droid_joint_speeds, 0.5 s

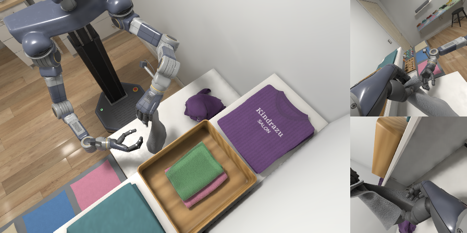R joints 35 36 -44 71 105 -53 21, 602 -65 278, -7 100 6, 98 8 -15, 33, tips 15 23 124, 21 71 126, 4 71 125, -13 72 122, -27 74 109. L joints 12 93 -46 49 91 -88 -37, 603 9 453, 5 -16 -99, -26 95 -17, 2, tips 18 -40 123, 22 -58 125, 4 -56 125, -13 -53 120, -28 -53 109. Torso joints 600. Base. Camera 960 -88 1286, -30 21 -93, 58 81 0

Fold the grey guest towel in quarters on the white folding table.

[-0.33, 0.41, 0.17, -0.80, 0.43, -0.63, -0.43, 0.65, 0.000, 0.000, 0.000, 0.000, 0.000, 0.000, 0.000, 0.000, 0.000, 0.000, 0.000, 0.000, 0.000, 0.000, 0.000, 0.00, 0.00, 0.00, 0.00, 0.00, 0.00, 0.00, 1.00, 0.000, 0.000, 0.000, 0.000, 0.000, 0.000, 0.000, 0.000, 0.000, 0.000, 0.000, 0.000, 0.000, 0.000, 0.000, 0.000, 0.000, 0.000, 0.000]
